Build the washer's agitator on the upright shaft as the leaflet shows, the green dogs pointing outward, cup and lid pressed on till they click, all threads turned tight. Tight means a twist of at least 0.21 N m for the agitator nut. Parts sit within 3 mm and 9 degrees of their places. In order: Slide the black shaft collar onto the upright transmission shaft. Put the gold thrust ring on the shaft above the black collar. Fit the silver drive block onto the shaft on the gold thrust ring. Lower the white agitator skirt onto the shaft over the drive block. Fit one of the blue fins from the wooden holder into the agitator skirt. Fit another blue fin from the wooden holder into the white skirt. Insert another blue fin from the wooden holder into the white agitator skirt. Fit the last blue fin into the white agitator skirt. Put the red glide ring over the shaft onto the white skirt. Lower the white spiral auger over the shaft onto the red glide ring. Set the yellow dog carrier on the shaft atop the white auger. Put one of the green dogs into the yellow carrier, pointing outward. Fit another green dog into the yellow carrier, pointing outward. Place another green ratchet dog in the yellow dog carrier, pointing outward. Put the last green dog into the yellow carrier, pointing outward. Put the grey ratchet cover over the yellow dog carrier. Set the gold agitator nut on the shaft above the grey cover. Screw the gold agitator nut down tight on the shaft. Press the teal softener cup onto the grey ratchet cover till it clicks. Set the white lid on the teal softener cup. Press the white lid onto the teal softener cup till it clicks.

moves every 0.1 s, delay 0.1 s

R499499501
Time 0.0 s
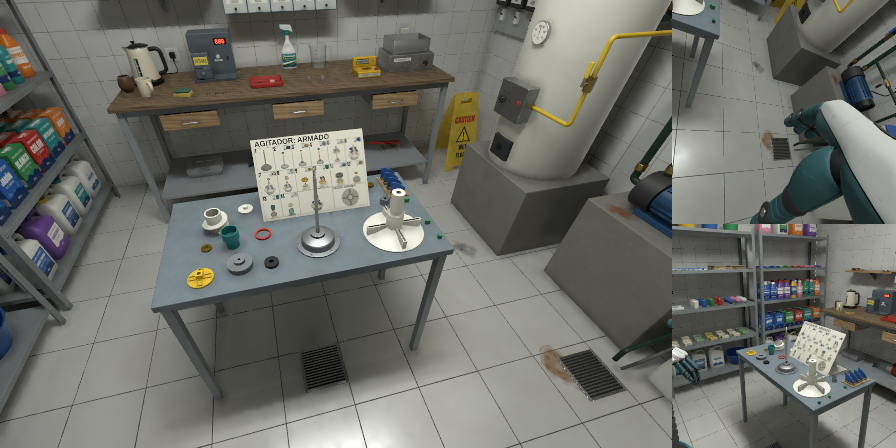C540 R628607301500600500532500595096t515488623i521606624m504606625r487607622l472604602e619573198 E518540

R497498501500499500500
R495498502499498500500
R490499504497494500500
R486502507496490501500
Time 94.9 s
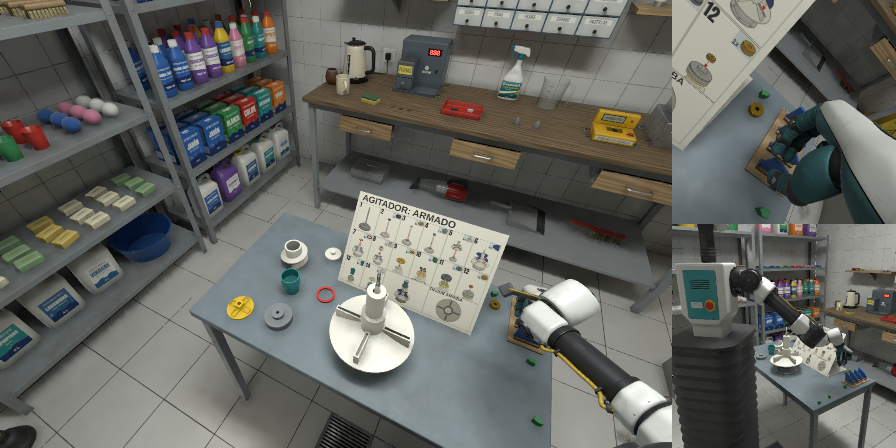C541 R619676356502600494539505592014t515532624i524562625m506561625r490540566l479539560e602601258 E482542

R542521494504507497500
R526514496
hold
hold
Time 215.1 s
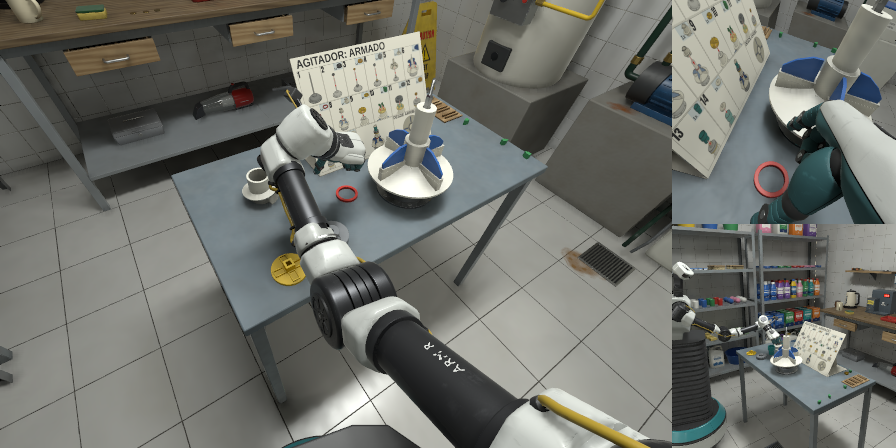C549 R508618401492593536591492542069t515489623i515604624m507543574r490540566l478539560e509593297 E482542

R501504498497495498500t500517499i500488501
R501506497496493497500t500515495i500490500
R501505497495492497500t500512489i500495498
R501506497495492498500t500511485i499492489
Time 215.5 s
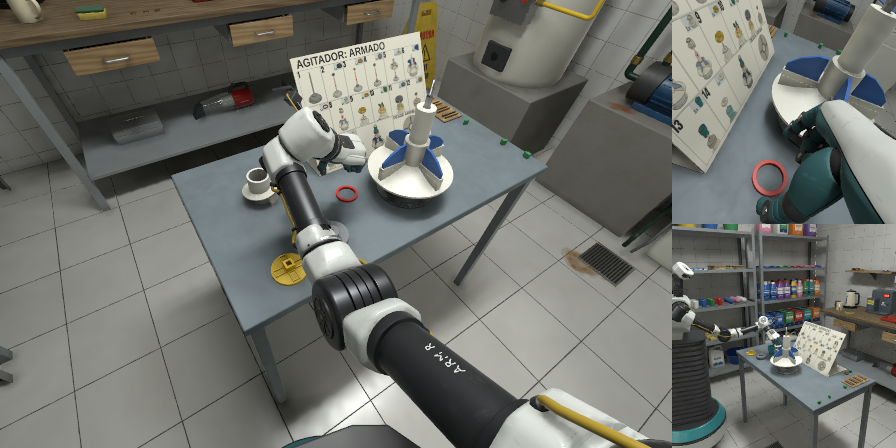C549 R508620400492594532588492547047t516505622i515591626m507543574r490540566l478539560e510594296 E482542

R501506498496492498500t501512488i500489482
R501507498496493497500t501513493i501490484
R500507497496492497500i502491492
R501506497495492497500t501504499i502490498
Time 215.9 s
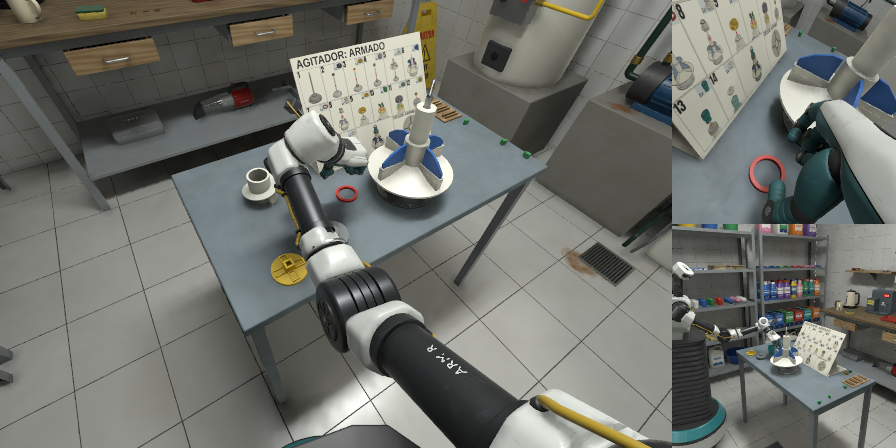C549 R509623400492596526582492556026t516520607i516578609m507543574r490540566l478539560e511595296 E482542

R501506497495492497500t500504500i501490500
R501506498496493497500t500498499i500498499m500500499
R501506498496493498500t500508497i501493496m500500497r500501498l501501498
R501507498496492498500t500501500i500498500m500501500r500500501l501500500
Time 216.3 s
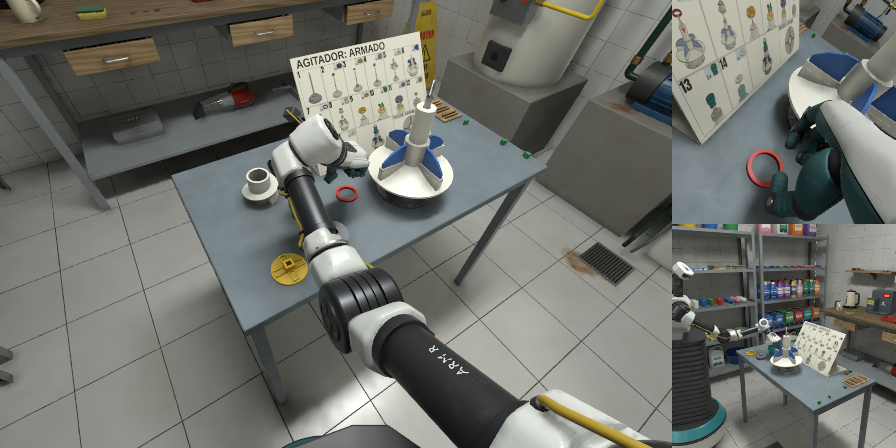C549 R509626399493598519576493565015t517525606i517568608m507543574r490540566l478539560e512596296 E482542

R501506498495492498500t500501501r500500501
R501506497495492497500t501500500i500498501r500500501l500500501
R501506497496492497500t501510496i502489495m500500498r500500497l500501498
R501506497496492497500t500502499i500497499m499500500r499500500l500501500
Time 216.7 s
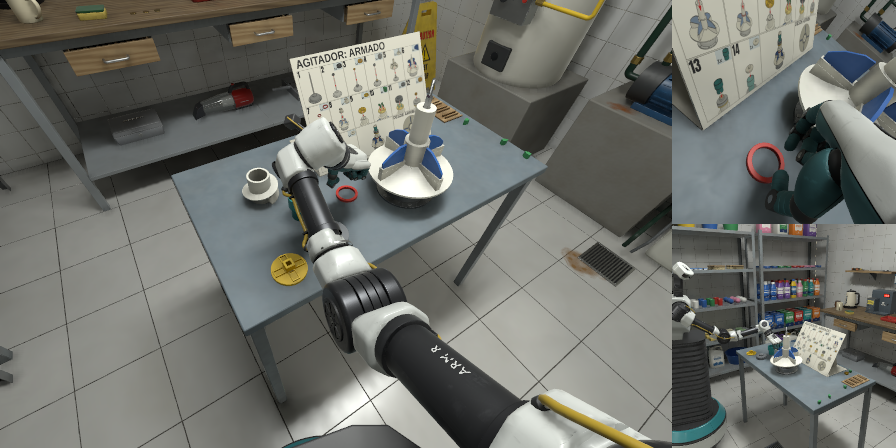C549 R510629398494599512569495572012t517528606i518565607m507544574r490540566l479539560e513596296 E482542

R500507497496493497500t500498502i499504502r500500501l500500501
R500506498495493497500
R501506498496493498500m500500501
R501506498496492498500
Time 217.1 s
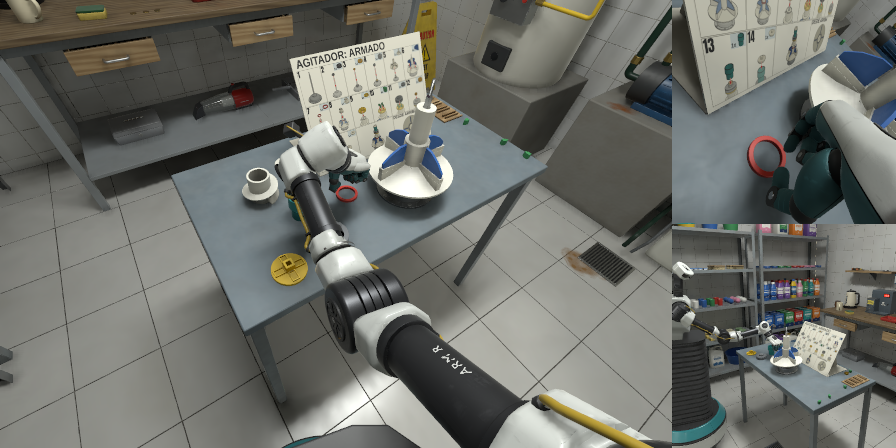C549 R510633397497600506561497579010t517529606i518564607m506544574r490540566l479539560e514597296 E482542

R501506497496493498500
R500503498497495498500
hold
hold
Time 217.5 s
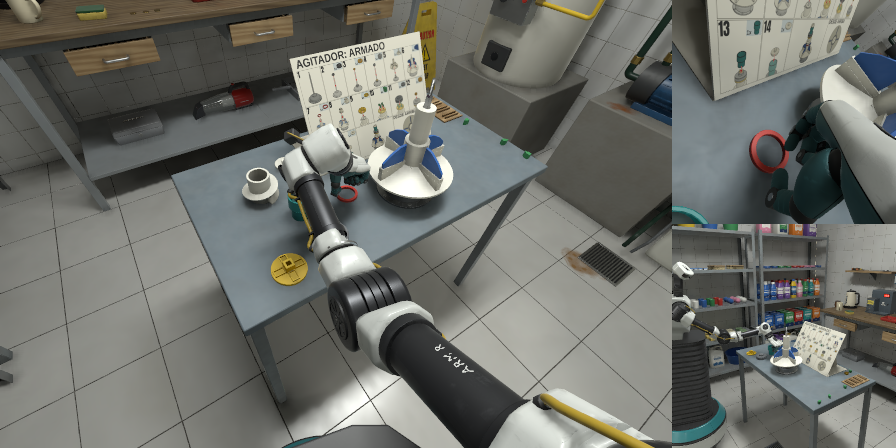C549 R511635397500600500554500584011t518529607i517566608m506544574r490540566l479539560e515597297 E482542

hold
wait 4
R500510499
R500522499
R501527498
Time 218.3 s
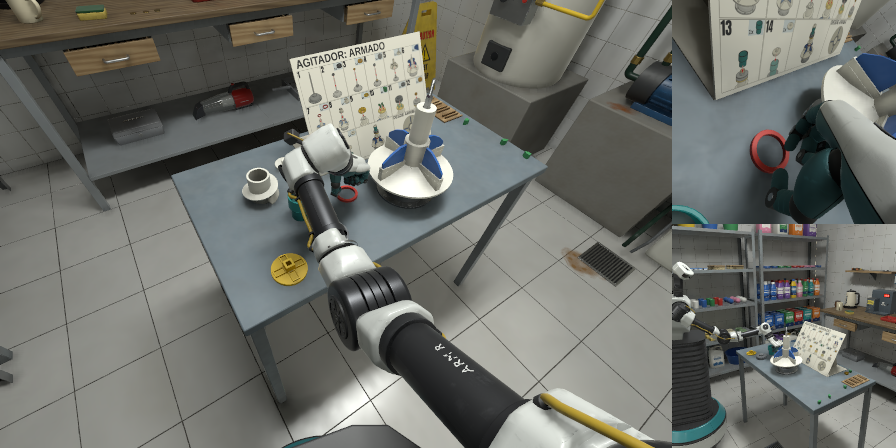C549 R511636397500600500553500585011t518529607i517566608m506544574r490540566l479539560e515597297 E482542

R501521499500499500500
R500515499
R500512498
R499506498
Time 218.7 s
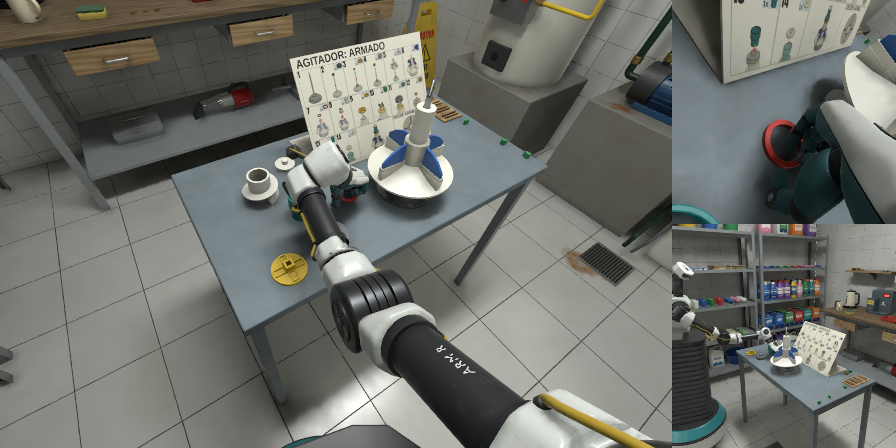C549 R511646397500600500553500585011t518529607i517566608m506544574r490540566l479539560e516598297 E482542

hold
R499499499
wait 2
R500499499501500499500t500505500i501495501
R500499499502500498500
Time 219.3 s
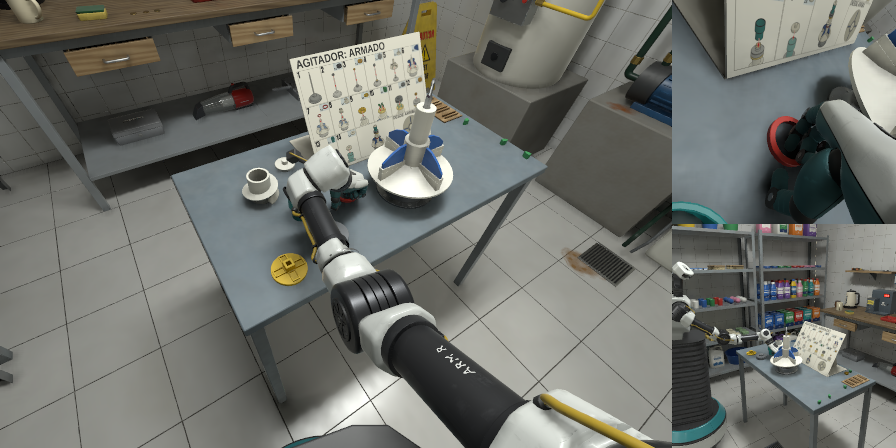C549 R511647397500600500553500585011t517528607i517565607m506544574r490540566l479539560e516598297 E482542

Ri500495500
Rt500502500i500495500
Ri500495500
Rt500502500i501495500
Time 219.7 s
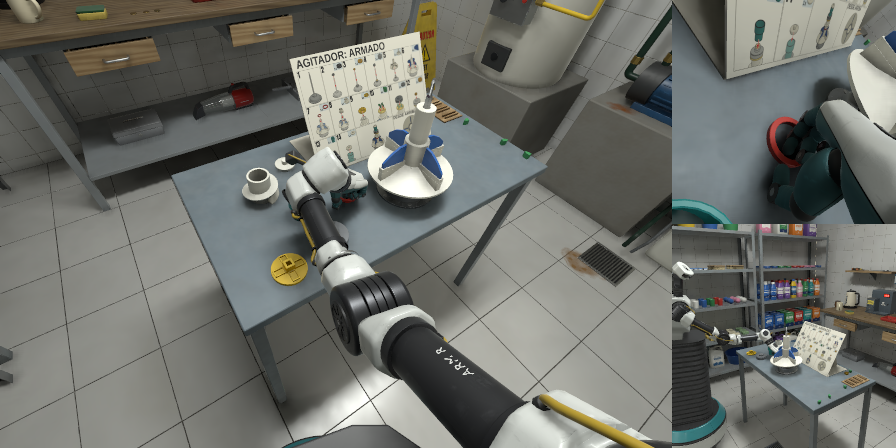C549 R511647397501600502553498585003t517533606i518560608m506544574r490540566l479539560e516598296 E482542

Rt500503500i501495500
Rt500503500i500495500
Rt500501500i500498500
R500497499t500501499i500499499m500500499r500500499l500500499
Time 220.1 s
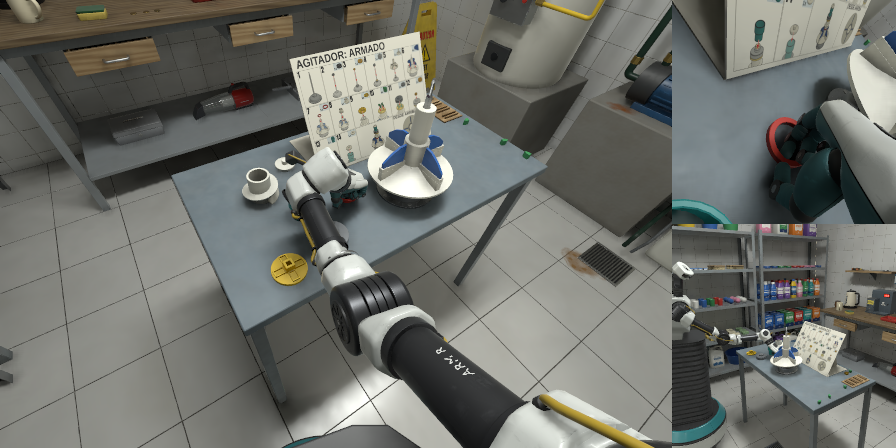C549 R511647397501600502553498585000t517536607i519554608m506544574r490540566l479539560e515598296 E482542

R500493498t501502498i501497498m500500497r500500497l500500497
R500489499
R499485499t501504498i501496498m500500497r500500497l501500497
R499487499t500502499i500498499m500500497r500500497l501501498
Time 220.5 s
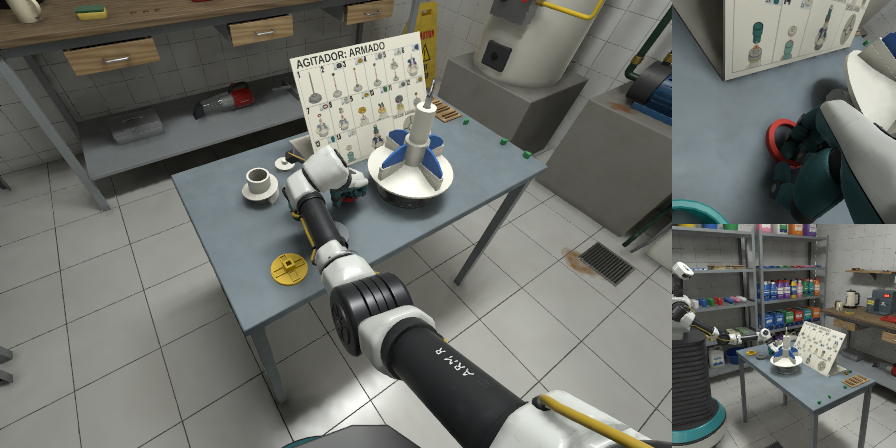C549 R511646397501600502553498585000t518536606i519554608m506544572r490540564l479539557e515598296 E482542

Rm500500497l500501498
Rm500500497r499501498
hold
Rt500502500
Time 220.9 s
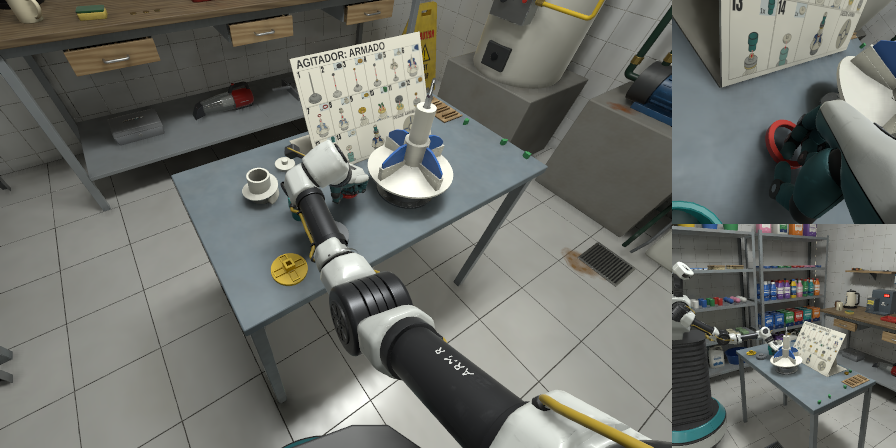C549 R511643397501600502553498585000t518536606i519554608m506544568r490541561l479540555e515598296 E482542

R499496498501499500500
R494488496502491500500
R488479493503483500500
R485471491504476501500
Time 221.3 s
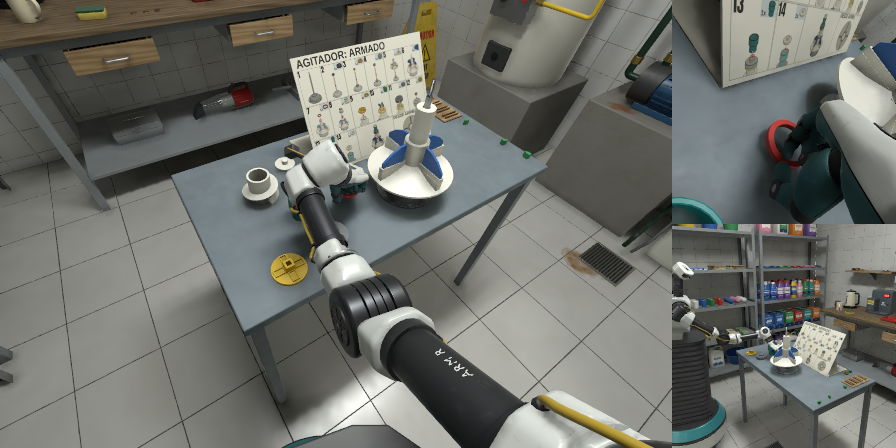C549 R511642396501600503550497587000t518536606i519554608m506544567r490541560l478540555e515599295 E482542

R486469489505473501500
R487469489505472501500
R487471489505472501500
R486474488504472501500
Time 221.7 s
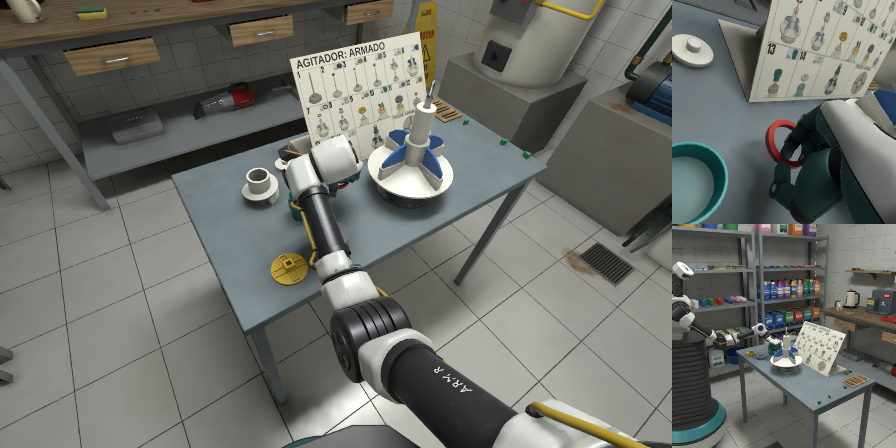C549 R505632393498600509519492598000t518536606i519553607m506544567r490541560l478540555e516605289 E482542

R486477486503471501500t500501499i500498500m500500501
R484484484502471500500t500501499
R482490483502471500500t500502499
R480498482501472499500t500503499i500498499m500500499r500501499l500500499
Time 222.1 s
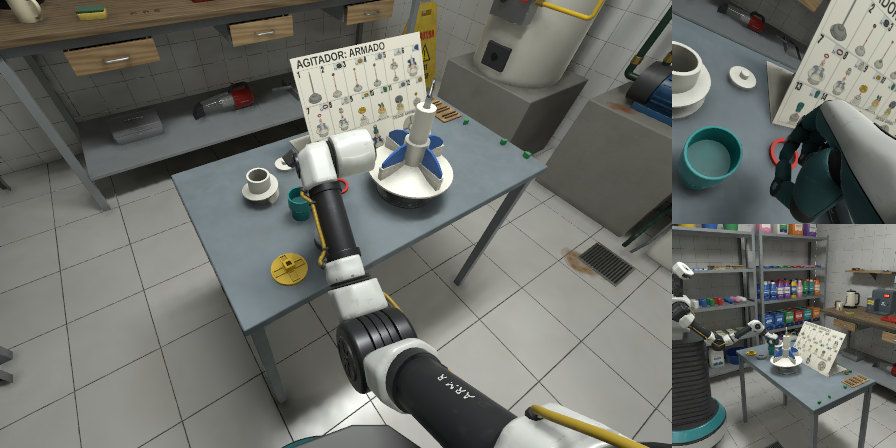C549 R500623389494599512482487598000t518538605i519551607m506544568r490541560l478540555e518608287 E482542

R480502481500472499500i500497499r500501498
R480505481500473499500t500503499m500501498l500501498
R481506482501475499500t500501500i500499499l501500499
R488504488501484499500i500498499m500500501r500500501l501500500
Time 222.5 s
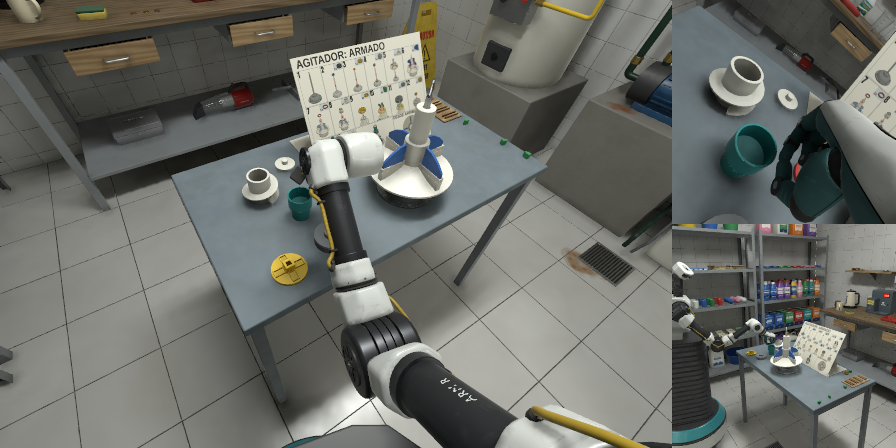C549 R492624382491599510448487584000t518539605i519550607m506544566r490542559l478541554e520610286 E482542

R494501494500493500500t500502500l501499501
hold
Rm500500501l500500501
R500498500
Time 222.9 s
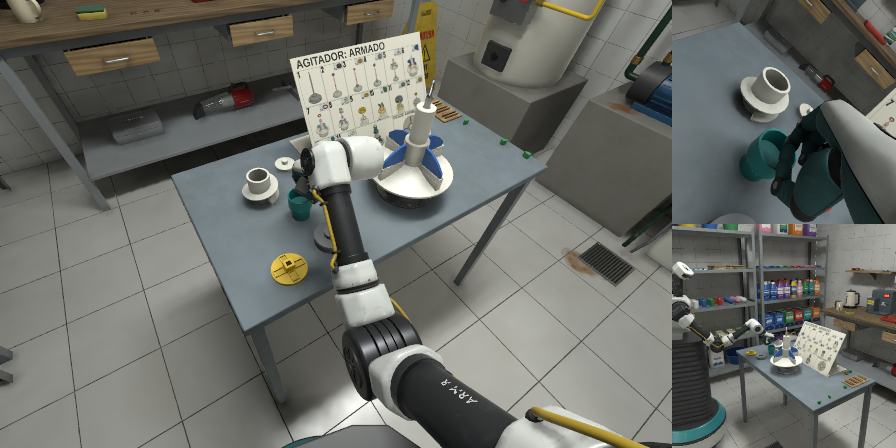C549 R489626380490599509436487576000t517539606i519551607m506544567r490542560l479540554e520610286 E482542

R507497510499506499500t499497503i499504503m500500502r500499501l500500501
R517496523498513498500t497486509i497518509m500500502r500500502l501499502
R526499537496520497500t496474511i496529509m500501504r500501504l501499504
R529505544495525496500t497477508i497529507m500501504r500501503l500499504
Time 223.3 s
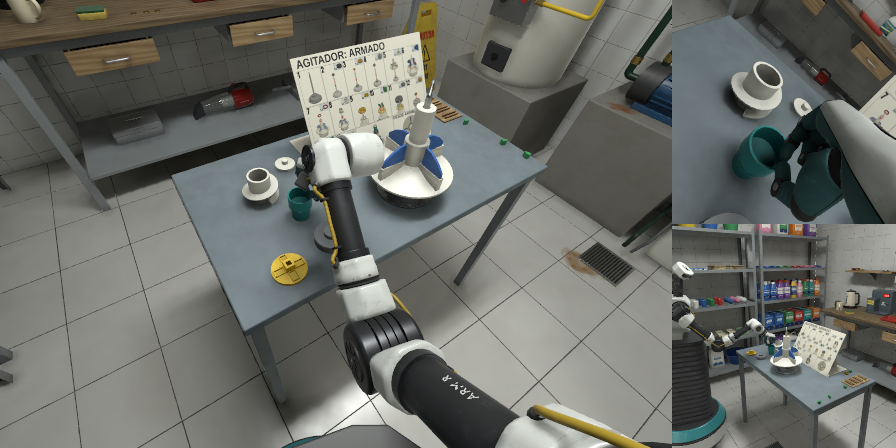C549 R492625383492599508442489580000t516535610i518557612m506544569r490541561l478540555e521608288 E482542

R528512544495526496500t498483503m500500504r500500502l500500502
R524517541495525497500t499491501m500499503r500499501l500500501
R522520537496523498500r500499501
R521519534498521499500t500498500r500499501
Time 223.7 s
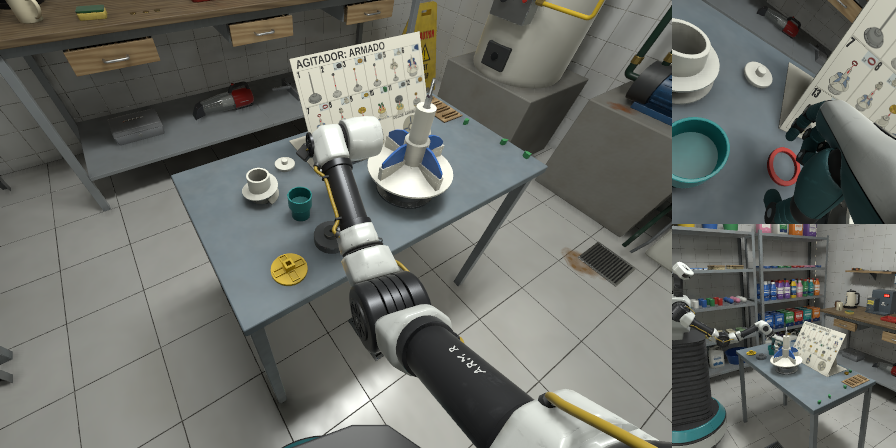C549 R502630399498600502470498595040t513510618i515585619m506544574r490542564l478539559e522598299 E482542

R517515526499516500500t502500500r500499501
R509508513500509500500
hold
hold
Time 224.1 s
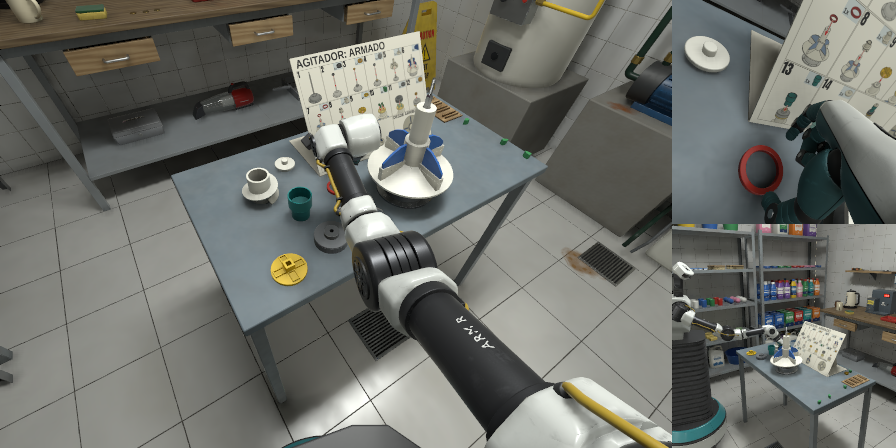C549 R509636410498600499491501600041t514508618i515585619m506543574r490540565l478539559e522587306 E482542

hold
R497506497501500500500
R496513496502500500500
R496517495
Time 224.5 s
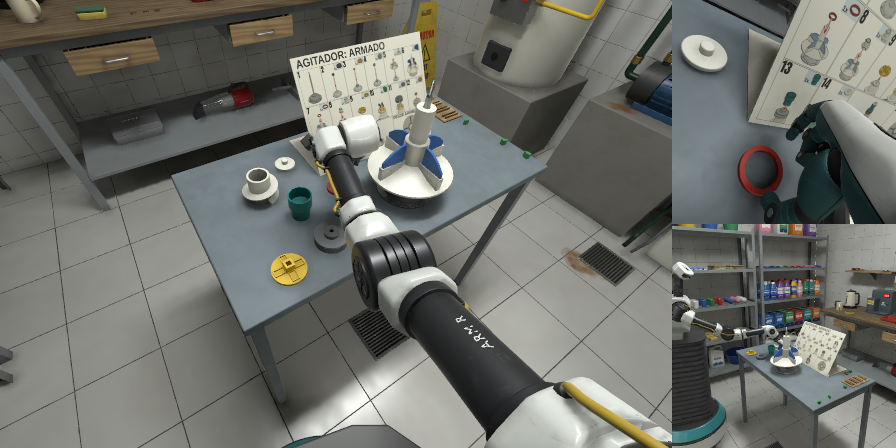C549 R509637410498600500491500600041t515508618i515585619m506543574r490540566l478539559e522587306 E482542

R498512497
R499510498
R499508498
R499505498
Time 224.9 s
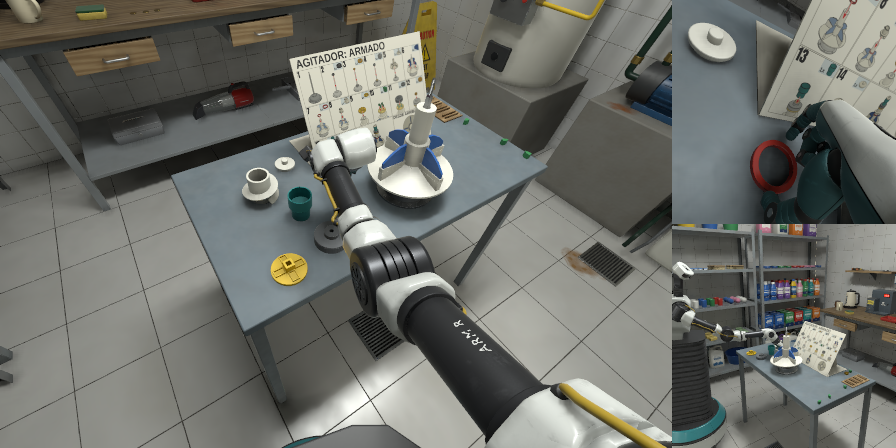C549 R508643409498600501491499600041t515508618i515585619m506543574r490540566l478539559e522589305 E482542

hold
hold
Rt501499500
hold
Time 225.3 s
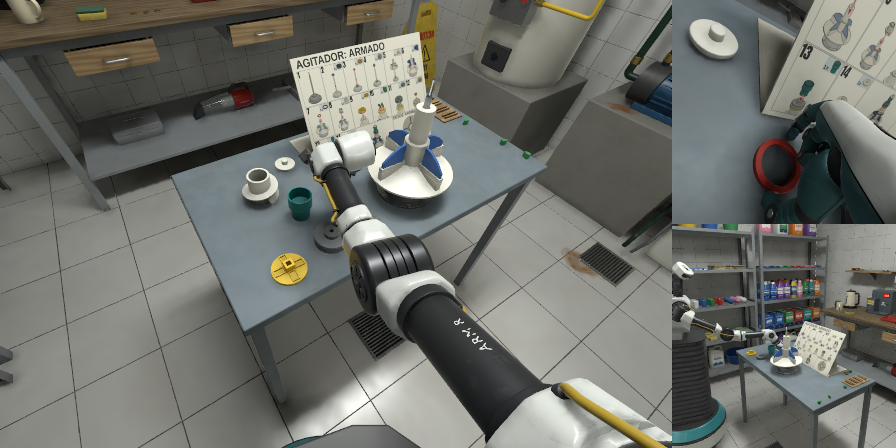C549 R508644409498600501491499600041t514508618i515585619m506543574r490540566l478539559e522588306 E482542

R500502498t501508492i501489489
R500504498t501509495i500495498
R500504498t500505499i500497500m500500498r500500499l501500499
R500503499t500504502i501496503m500500497r500500497l501500497
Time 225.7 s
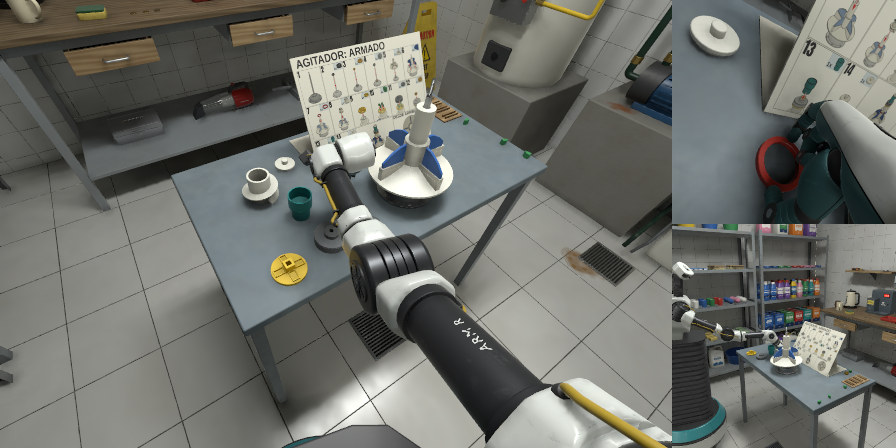C549 R508645409498600501491499600034t515513613i515581614m506543574r490540566l478539559e522588306 E482542

R500504498m500500497
Rt500505500i501493498m500500497r500500497l501500497
Ri500494498m500500497r500500497l501500498
Rm500500497l500500498
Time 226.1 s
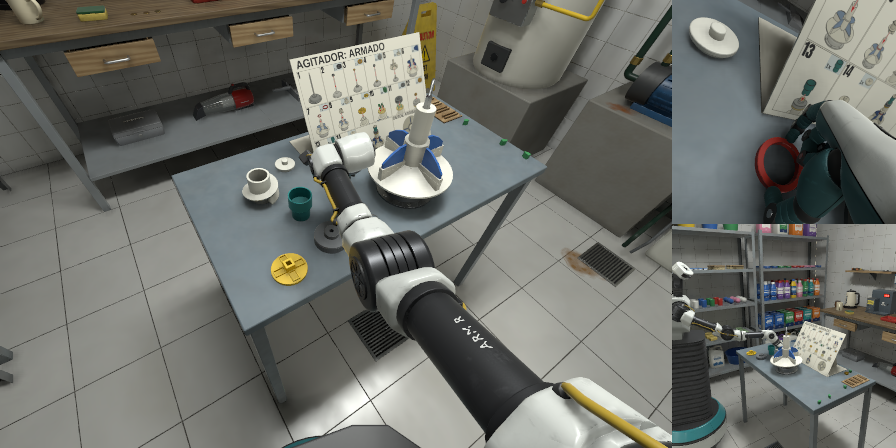C549 R508645410498600501491498600034t515512614i516580615m506543570r490540562l479539556e521587307 E482542

Rt500506499m500500497r500500497l500500498
Rt501505500i501496499m500500497l500500498
R501504497502500500500t501504500i501497499m500500497r500501497l500501498
R501504497503500500500t500503501i500498499r500501499
R500504496503500500500t500502501i500499499m500501499r499502500l500501500
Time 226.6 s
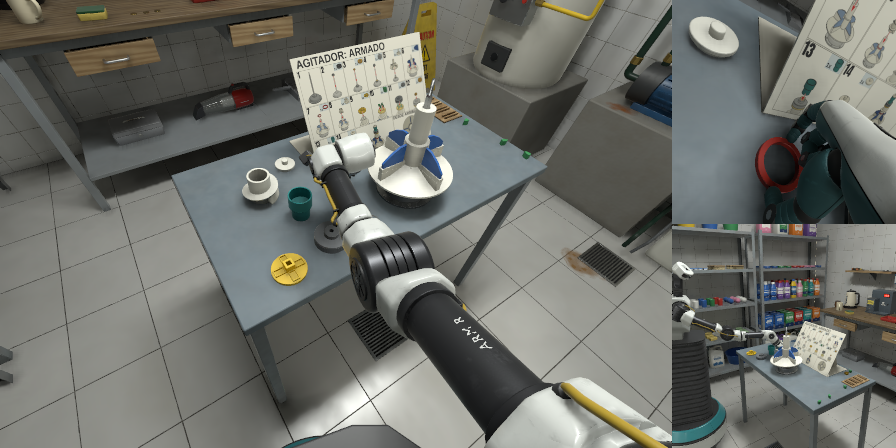C549 R508645410498600502491498600035t516512613i515580615m507543566r490541558l479540553e522588306 E482542

R500504497503500500500m500501501
R500504497i500499500m500500502r500501501l500500502
Rt500502500i501498499m500500502r500500502
Ri500498499m500500502r500499502
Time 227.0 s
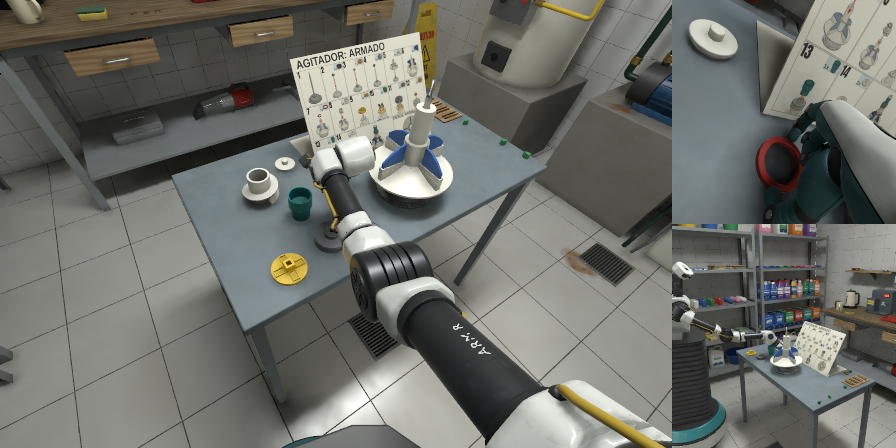C549 R508645410498600505492495599035t515512613i515581614m506544566r490542559l478540553e522591305 E482542

Rm500500502l501500501
Rt500501500r500500501l501500501
R500502497i500499500
R500500498498500500500t500500501i501500500m500500499r500500499l500500499
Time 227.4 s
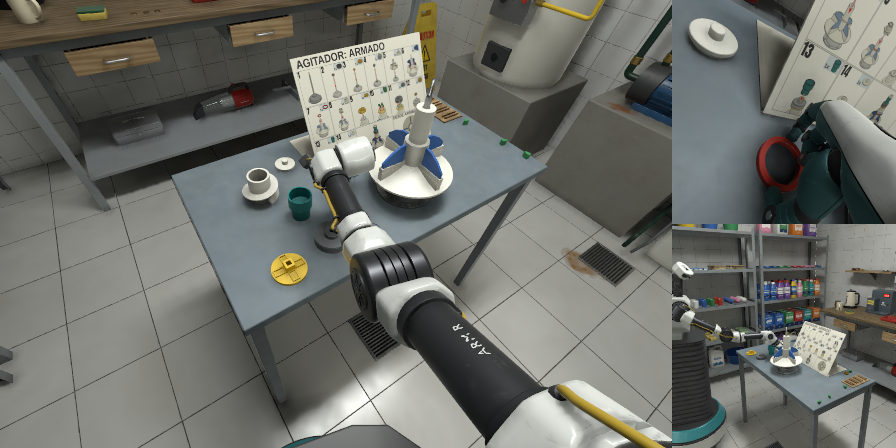C549 R508645410498600505492495599035t515512612i515581614m506544568r490541561l479540555e522591304 E482542

R500498498497500500500t500498503i501502503r500500499
Ri500501503
hold
R500499497
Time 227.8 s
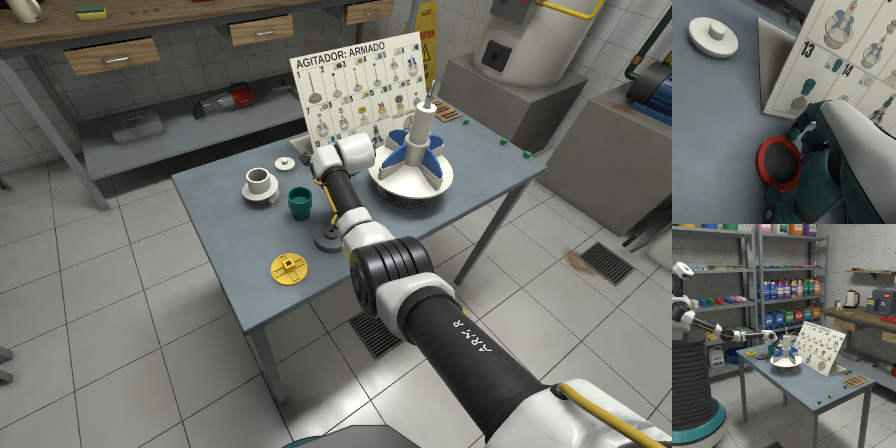C549 R508645409498600502492498600037t515512614i515583616m506544568r490541560l478540554e522589305 E482542

Rt500498501
Rt500498501
Rt500497501
Rt500501497i500496492m500500507r500499506l501499506
Rt500503493i501492491
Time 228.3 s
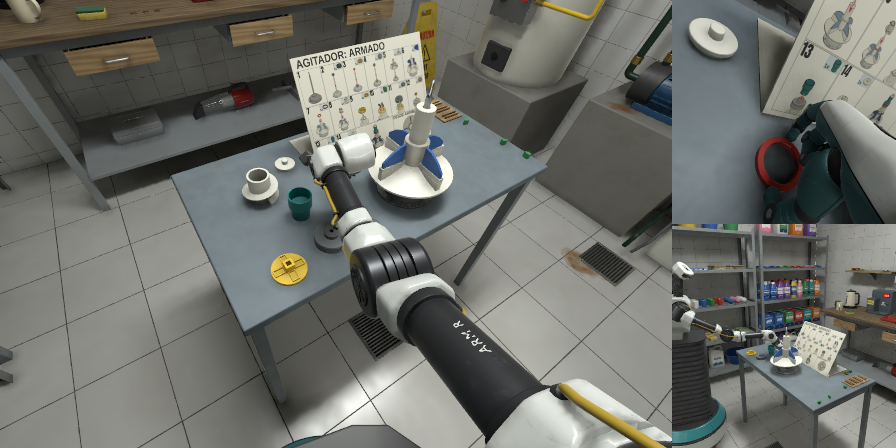C549 R508645409498600502492497600037t515512615i515583617m506544568r490541560l478540554e522590305 E482542

Rt500503496i500500498
R499499499501500500500t500503502i500500505m499500500r500500501l500501500
Rm500500497r500500497l500500497
Rt500503500i501495499
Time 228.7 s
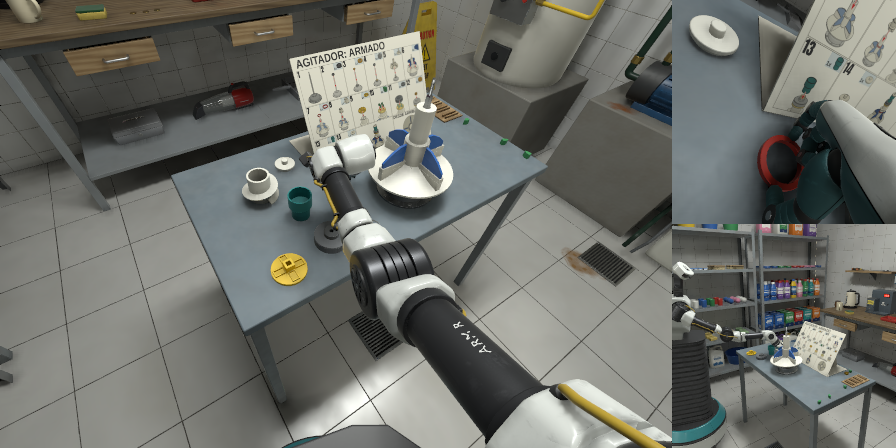C549 R508646409498600502492497600035t516513611i515582613m506544574r490540566l479539560e522590305 E482542

R500500498t500504498m500500497r500500497l500500497
Rm500500497r500500497l500500498
Rm500500497l500501498
Ri500496499m500500497r500501498l500501498
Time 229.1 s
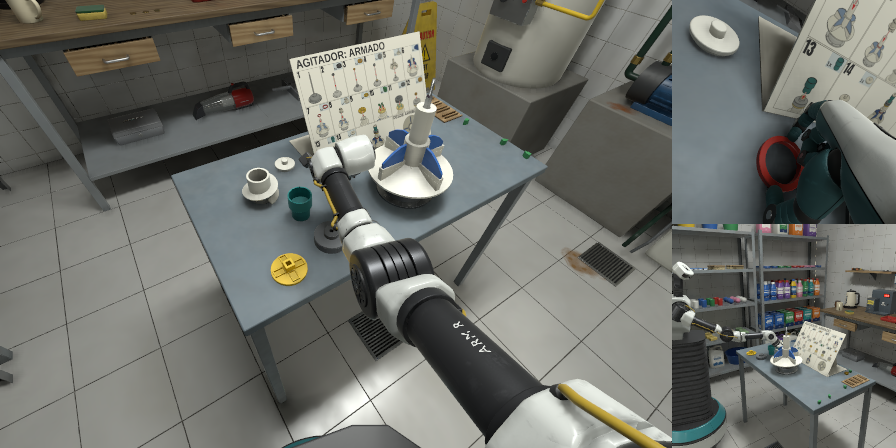C549 R508646409498600503491497600034t515513611i515581613m506544570r490540562l479539556e522590305 E482542

Rm500500497r500501498
hold
R500499498
R500501498499500500500
R500502498
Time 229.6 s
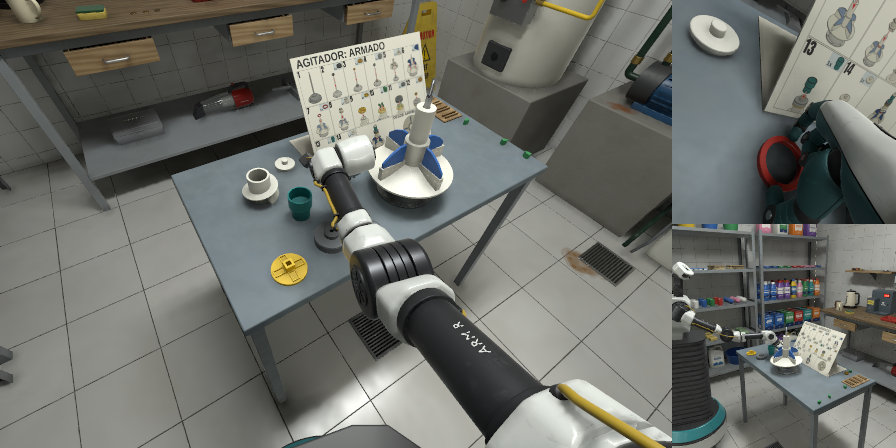C549 R508646409498600503492497600034t515513611i515581612m506544566r490541559l478540554e522590305 E482542

hold
hold
hold
R500499498
R500496498
